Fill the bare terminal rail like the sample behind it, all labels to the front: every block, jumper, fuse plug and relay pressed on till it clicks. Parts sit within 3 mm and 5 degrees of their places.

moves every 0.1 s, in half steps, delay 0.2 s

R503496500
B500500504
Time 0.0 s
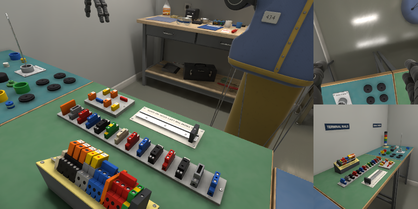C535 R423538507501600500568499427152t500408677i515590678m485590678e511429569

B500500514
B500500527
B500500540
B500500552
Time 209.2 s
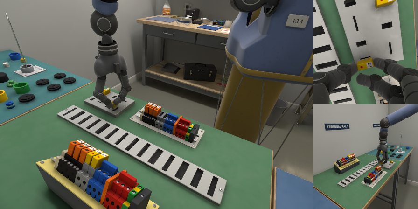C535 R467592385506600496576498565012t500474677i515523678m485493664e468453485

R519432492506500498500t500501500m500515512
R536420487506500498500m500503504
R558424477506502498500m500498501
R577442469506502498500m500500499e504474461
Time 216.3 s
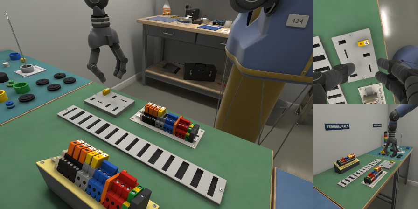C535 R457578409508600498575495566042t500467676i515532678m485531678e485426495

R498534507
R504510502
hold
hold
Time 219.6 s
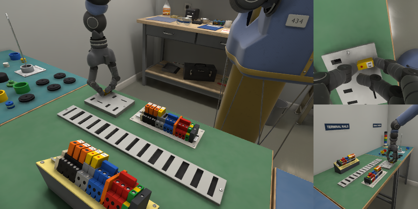C535 R453595412506600496575498566012t500474677i515523679m485493664e478437495

R501478502
R503482500
hold
hold
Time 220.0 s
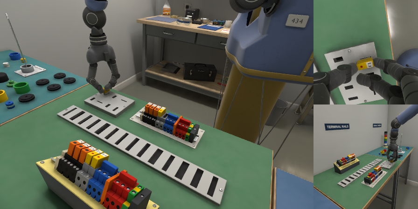C535 R453592412506600496575498566012t500473677i515523678m485493664e479435495

hold
R503476500t500501500i500499500m500518514
R506452498502502499500
R520428487504502499500m500514511
R539420472506500498500t500502499m500502503e517464483
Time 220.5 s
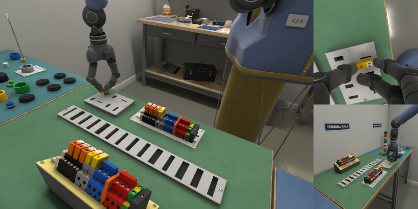C535 R453590412506600496575498566014t500473677i515523679m485496667e480434496

R562436453506500498500t500510497i500492498m500497499e507476471
R578466440506500498500t500527489i500479492m500484492e488500463
R587488433505500496500t500540479i500467485m500474485e477516455
R587496430505502496500t500541476i500461481m500474484
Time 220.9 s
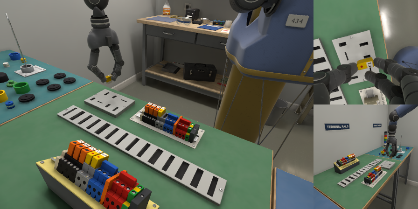C535 R460576406507600500576495565020t500474677i515524679m485508677e484426493

R589498431t500536479i500455479m500483490
R590498433503500497500t500533481i500453477m500489493
R590496433503500497500
R588498434503500497500t500533482i500452477
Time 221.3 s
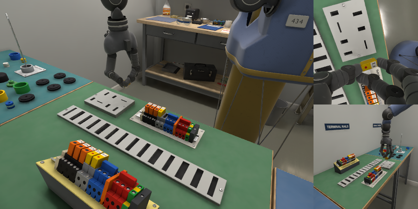C535 R479575392508600503576492564005t500483674i515529680m485491668e480429482

R584498435503502497500e480522427
R582498437502502496500
R578504440502500496500
R573514444503500497500
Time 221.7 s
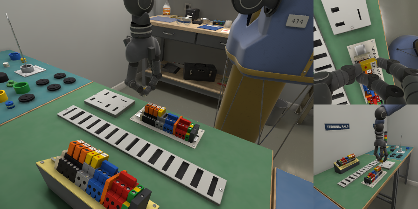C535 R497575378509599507576489564005t500483674i515529680m485491669e476432466

R556528455503500497500
R530540476502500496500
R509538492
Rt500532482i500452476
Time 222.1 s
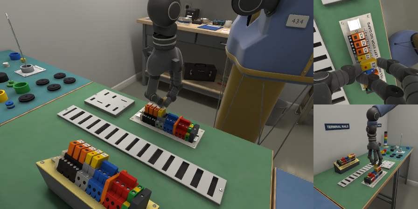C535 R512578367510599510576486563005t500483674i515529680m485491669e477431445

R501500502
hold
hold
hold
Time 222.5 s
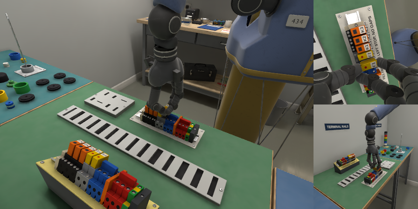C535 R513583365512599510576485563005t500483674i515529680m485491669e476434442

R500502500502504499500
R498504501502506499500t500532483
R500506500
R501504502
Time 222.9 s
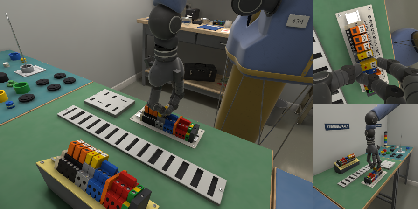C535 R513584365512599510577484562005t500483674i515529680m485491669e476434442

R503504500
R503504500
R503508503
R503512503
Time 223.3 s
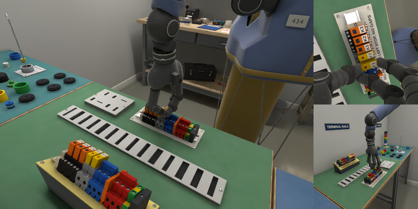C535 R513585365512599511578484561005t500483674i515529680m485491669e476435441

R501514502t500531484i500451475
Rt500536479i500457481
R503512503
hold
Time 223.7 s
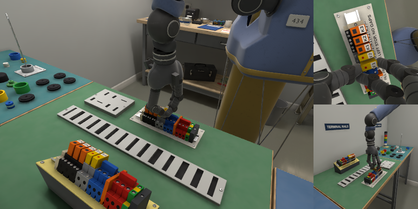C535 R513585365512599511578484561005t500483674i515529679m485491669e476435441

hold
R504504505
R505498503
R504492502
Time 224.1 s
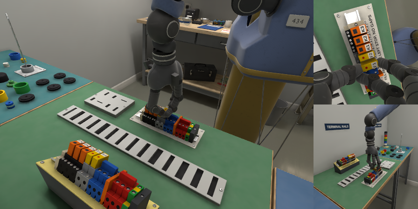C535 R513585365512599511578483561004t500484673i515530679m485491669e476435440

R503488503
R503488503
R504492502
hold
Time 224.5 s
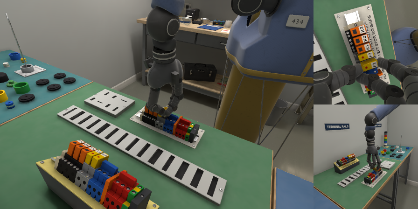C535 R513584365512599511578484561004t500484673i515530680m485491669e476435442

hold
R501500502503500500500
R500502500503498500500
R500502500
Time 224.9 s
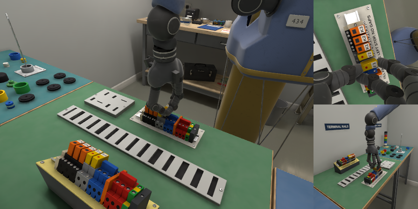C535 R513584365512599511578484561004t500484673i515530680m485491669e476434442

R501502502
R501504502
R501506502
R501508502
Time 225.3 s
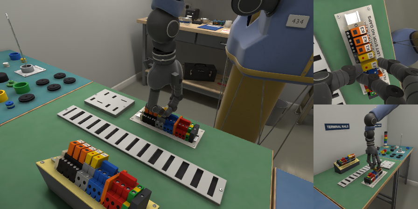C535 R513585365512599512577483561004t500484673i515530680m485491669e476434440

R501508502
R501506502
hold
hold
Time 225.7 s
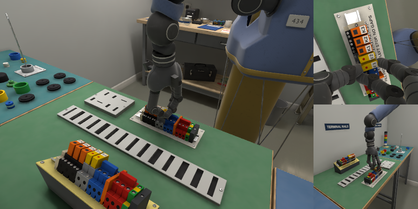C535 R512587365512599512577483561004t500484673i515531680m485491669e476435439

R501508502500500500500
R501514502502500499500
R501518502
R501520502502500499500
R501516502
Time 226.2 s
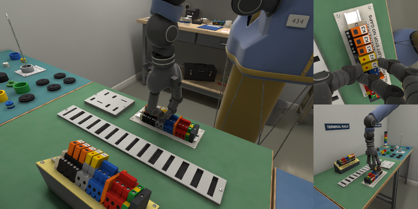C535 R512588365513598513577482561004t500485673i515531680m485491669e476436438

hold
R503506503
R503500503
hold
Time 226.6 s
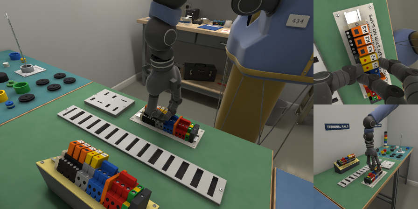C535 R512589365514598514577481561004t500485672i515532679m485492669e476436436

hold
Rt500513493i500481495m500503497
Rt500481500i500509500
Rt500477499i500513500
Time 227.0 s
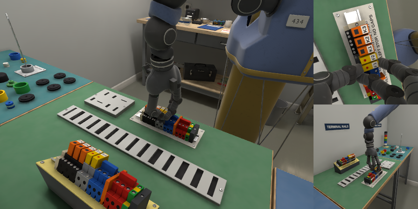C535 R512588365514598514577481561004t500485673i515532680m485492669e476436437

Rt500477499i500514500
Rt500493501i500506500
Rt500504503i500497499
R504496502t500507504i500493499
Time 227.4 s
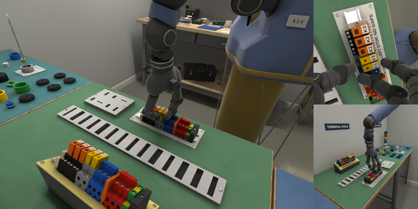C535 R512589365514598514577481561030t500466672i515542680m485494666e476436437

Rt500505503i500493499
Rt500502502
hold
hold
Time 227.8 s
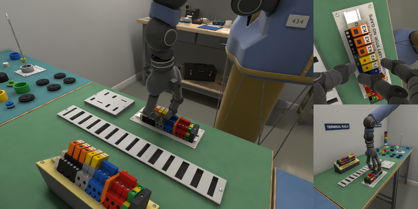C535 R512589365514598513577481561025t500469675i515539679m485494666e476436437

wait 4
R503496503
hold
hold
hold
R503478500t500493500m500541512
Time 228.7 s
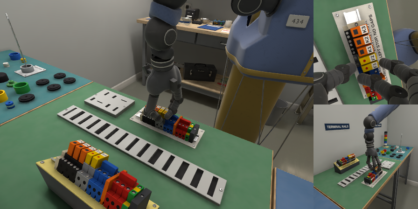C535 R512589365514598513577481561023t500470676i515537679m485494666e476436437

R503454500t500485500i500507499
R500430500t500477500i500516499m500547510
R493416498t500474500i500523499m500540502
R477412490t500476500i500523500m500533500
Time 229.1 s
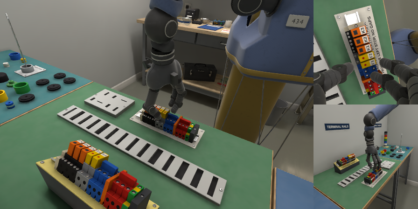C535 R512583365514598513577481561050t500461677i515539678m485527677e476434440

R459418481
R447430476
R444440475m500504500
R453452479501500502500
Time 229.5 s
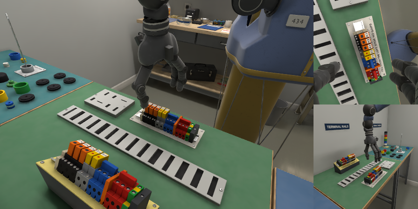C535 R506565362514598513577481561107t500434677i515564678m485563678e480426447

R467466485
R484480493
hold
hold
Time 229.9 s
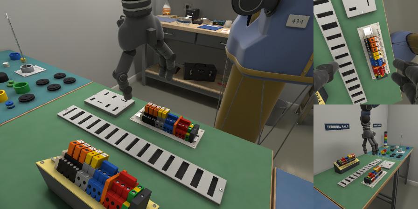C535 R496557358514598513577481561110t500433677i515565678m485566678e484421446

hold
hold
hold
hold
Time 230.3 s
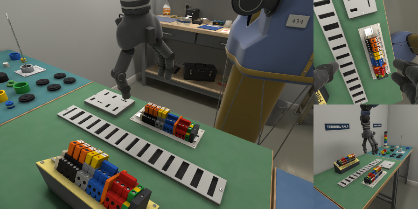C535 R496557358513598513577481561110t500433677i515565678m485566678e484420446

hold
hold
hold
hold
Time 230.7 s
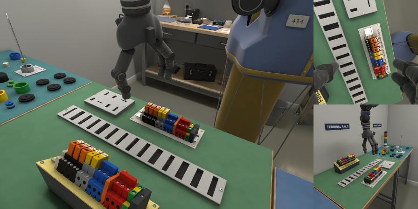C535 R496557358513598513577481561110t500433677i515565678m485566678e484420446

done
